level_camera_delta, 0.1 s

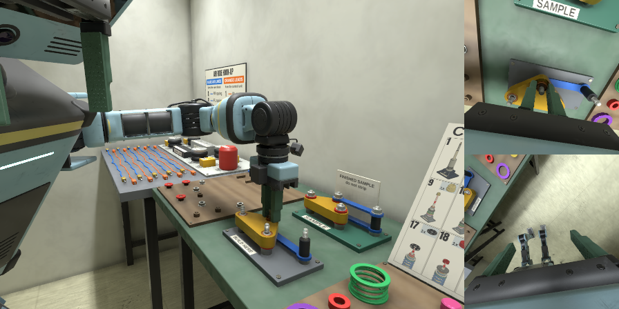R -139 6 226, 0 100 0, -10 0 -100, 110. L 84 259 566, 0 100 0, 47 0 -88, 21. Base. Camera 317, 0 22 98, 100 1 0

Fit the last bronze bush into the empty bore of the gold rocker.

R500500500 L500500500500500500515 B500500500
